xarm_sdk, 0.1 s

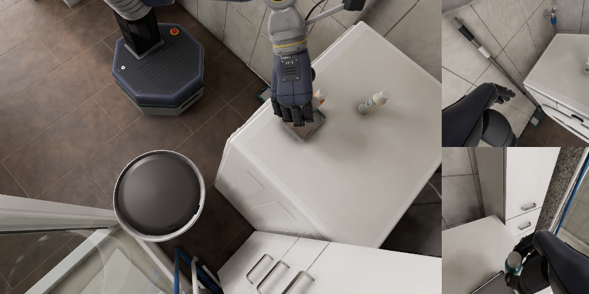R 791 -111 992, 41 31 -86, 59 -80 0, 26, tips 15 27 124, 21 68 126, 4 68 125, -12 63 122, -28 64 109. L 573 146 1116, 5 -16 -99, -47 -88 12, 96, tips 15 12 123, 21 -106 124, 4 -106 125, -13 -107 122, -28 -104 102. Camera 804 -432 1461, -16 26 -95, 70 71 8
right.set_servo_cartesian([790.6, -111.4, 992.4, -179.7, -30.6, 36.3])
right.set_gripper_position(227)
right.move_thumb(14.7, 27.4, 124.1)
right.move_index(20.9, 67.7, 125.6)
right.move_middle(4.2, 68.3, 125.1)
right.move_ring(-12.4, 62.6, 121.9)
right.move_little(-27.7, 64.0, 109.2)
left.set_servo_cartesian([573.5, 146.1, 1115.5, 173.2, -6.6, -27.2])
left.set_gripper_position(850)
left.move_thumb(15.0, 12.0, 123.1)
left.move_index(21.1, -105.6, 124.2)
left.move_middle(4.0, -106.2, 125.3)
left.move_ring(-12.6, -106.9, 121.5)
left.move_little(-28.2, -104.4, 102.2)

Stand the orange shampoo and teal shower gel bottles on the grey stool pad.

right.set_servo_cartesian([789.5, -111.5, 992.7, -179.7, -30.6, 36.4])
right.set_gripper_position(95)
right.move_thumb(16.9, 47.0, 118.2)
right.move_index(20.3, 54.6, 121.7)
right.move_middle(3.9, 64.0, 124.2)
right.move_ring(-12.5, 62.5, 121.9)
right.move_little(-27.6, 63.6, 109.2)
left.set_servo_cartesian([573.4, 145.9, 1115.5, 173.3, -6.7, -27.2])
